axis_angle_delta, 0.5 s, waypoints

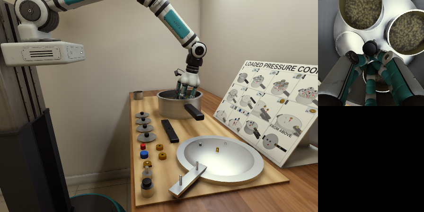R 645 16 76, -21 11 -97, 87 -43 -24, 5, tips 0 -10 146, 12 -5 148, 5 8 148, -7 9 147, -12 -5 148. Base. Camera 375 -828 328, 16 94 -30, 98 -18 -4

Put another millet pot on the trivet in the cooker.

position: 0.4 -0.2 0.4; rotation: -0.44 -0.90 0.00 3.9; gripper: 0.0; thumb: 0.0 0.4 -0.1; index: -0.6 0.5 -0.3; middle: -0.3 -0.7 -0.4; ring: 0.3 -0.5 -0.3; little: 0.7 0.5 -0.4
base: 0.0 0.0 0.0
